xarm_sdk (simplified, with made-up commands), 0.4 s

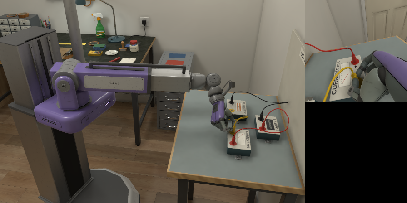R 745 197 49, 73 1 -69, -9 -99 -11, 0, tips 19 38 104, 20 57 103, 7 32 70, -8 29 64, -17 30 57. Base. Camera 948 -793 800, -44 73 -53, 87 50 -3
arm.set_servo_cartesian([745.4, 196.9, 49.4, -170.5, -45.9, -11.9])
arm.set_gripper_position(0)
arm.move_thumb(19.0, 37.5, 104.1)
arm.move_index(19.7, 57.4, 102.9)
arm.move_middle(7.0, 32.2, 70.2)
arm.move_ring(-7.5, 28.9, 63.8)
arm.move_little(-17.4, 30.5, 57.0)
base.move(0.0, 0.0, 0.0)

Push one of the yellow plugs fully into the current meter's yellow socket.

arm.set_servo_cartesian([748.1, 196.3, 51.6, -170.5, -45.9, -12.0])
arm.move_thumb(18.6, 35.2, 104.0)
arm.move_index(18.7, 58.5, 102.7)
arm.move_middle(7.0, 32.2, 70.7)
arm.move_ring(-7.4, 28.9, 63.1)
arm.move_little(-16.5, 30.4, 57.1)
base.move(-0.1, 0.0, 0.0)
